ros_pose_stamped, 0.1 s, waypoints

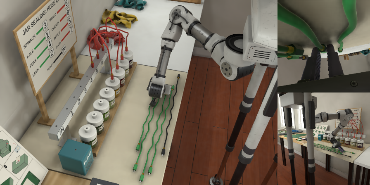R 563 -183 816, 0 -82 -57, 100 -1 1, 13. Base. Camera 381 1006 1896, 19 -70 -69, -97 -26 0
pose: {position: {x: 0.5630, y: -0.1828, z: 0.8159}, orientation: {x: 0.630, y: 0.624, z: -0.325, w: 0.329}}
gripper: {position: 0.0133}
base: {forward: 0.0000, left: 0.0000, turn_left: 0.000}

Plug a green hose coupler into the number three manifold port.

pose: {position: {x: 0.5649, y: -0.1800, z: 0.8379}, orientation: {x: 0.634, y: 0.621, z: -0.324, w: 0.329}}
gripper: {position: 0.0004}
base: {forward: 0.0001, left: -0.0001, turn_left: 0.000}
